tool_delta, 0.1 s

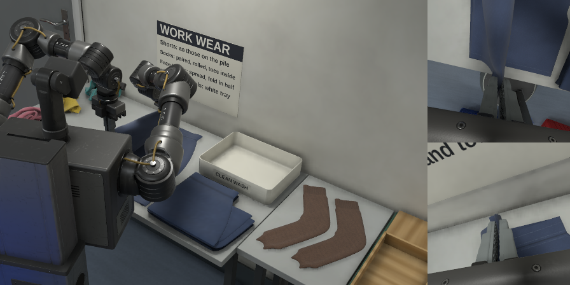R -108 965 1791, 38 66 65, 80 11 -59, 5. L -300 882 1427, -2 100 4, 81 4 -58, 6. Base. Camera 1847, 3 54 84, 100 -5 0

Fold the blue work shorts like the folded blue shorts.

R495518506501499501495 L497530515501498500501 B500500500
